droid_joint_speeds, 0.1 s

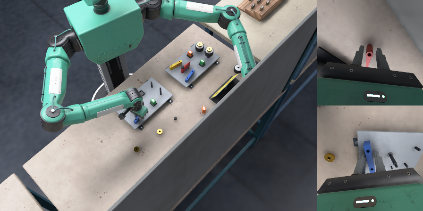R joints 95 27 -110 117 -94 71 -27, 457 -57 908, 0 1 -100, -88 -47 0, 23. L joints 76 57 -84 76 84 -83 70, 652 473 889, -1 0 -100, 78 -63 -1, 32. Torso joints 647. Camera 1210 -255 2420, -44 19 -88, 48 87 -6

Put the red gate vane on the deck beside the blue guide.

[0.00, 0.00, 0.00, 0.00, 0.00, 0.00, 0.00, 0.80, 0.00, 0.00, 0.00, 0.00, 0.00, 0.00, 0.00, 0.89, 0.000]
